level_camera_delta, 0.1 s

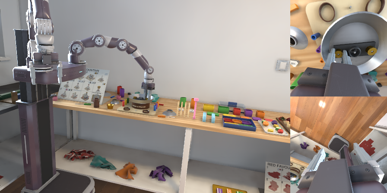R -415 201 940, 0 100 0, -87 0 -49, 94. L 43 447 1664, 0 100 -1, -85 0 53, 25. Base. Camera 1337, 1 25 97, 100 -6 0

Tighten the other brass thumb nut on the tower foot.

R500500500 L500500500500502500515 B500500500
